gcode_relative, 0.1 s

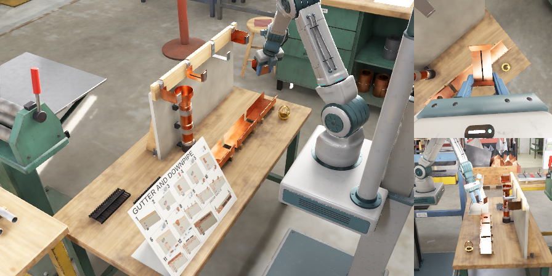R 494 -342 314, 28 -20 -94, -57 -82 0, 43. Base. Camera -133 1072 1211, 43 -64 -64, -85 -53 -4

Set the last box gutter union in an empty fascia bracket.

G91 G1 X18.0 Y-0.4 Z15.1 A-0.2 B-0.2 C5.5 S33.4
